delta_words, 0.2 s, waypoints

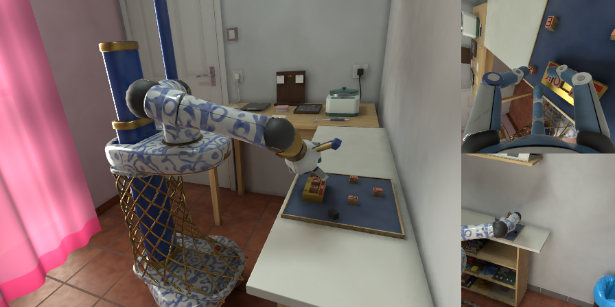R 215 346 709, 51 63 59, -41 78 -48, 35, tips 0 -25 147, 22 13 146, -22 13 147. Base. Camera 418, -3 37 93, 100 8 0

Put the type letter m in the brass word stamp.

R right 1 away 15 cw 16 open 1t500500500i500500500m500501500 B500500500
